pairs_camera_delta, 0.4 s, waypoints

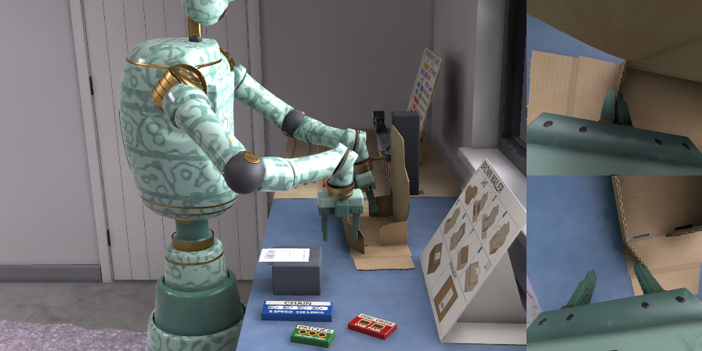R 199 153 1762, 5 90 44, 100 -4 -2, 66. L 330 96 2030, 33 91 25, -6 28 -96, 2. Base. Camera 702, -4 -96 -28

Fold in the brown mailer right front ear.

R: position x=+27 y=-17 z=+42 rotation rx=-0.4 ry=+0.0 rz=-0.2 grip=-5 | L: position x=-2 y=+12 z=+4 rotation rx=+0.8 ry=+0.2 rz=+0.9 grip=-2 | base forward=+0 left=+0 turn_left=+0.0
